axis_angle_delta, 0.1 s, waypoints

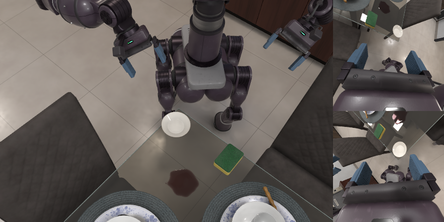R 529 -281 331, 45 43 -78, 11 -89 -44, 94. L 501 132 306, 43 -65 -63, -60 -72 34, 94. Camera 1136 -263 1038, -53 3 -85, 7 100 0

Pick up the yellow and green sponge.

right position: 4.5 7.7 -2.0; rotation: 0.02 0.55 -0.83 16.3
left position: 0.1 0.0 0.1; rotation: 0.97 0.13 0.21 0.7
